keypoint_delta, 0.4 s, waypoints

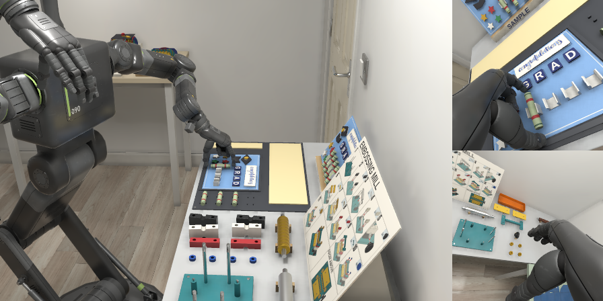R -294 291 867, 0 100 0, 89 1 -45, 96, tips 15 -12 123, 21 106 124, 4 106 125, -13 107 122, -28 104 102. L -40 798 1539, 0 100 0, -100 0 4, 53, tips 15 -1 124, 15 -95 125, 6 -44 69, -10 -41 60, -22 -40 54. Base. Camera 818, -1 44 90, 100 2 0

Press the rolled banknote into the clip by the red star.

R500500500 L504487500504499500495499500t500501500i500501500m500501504r500502504l500501505 B500500500
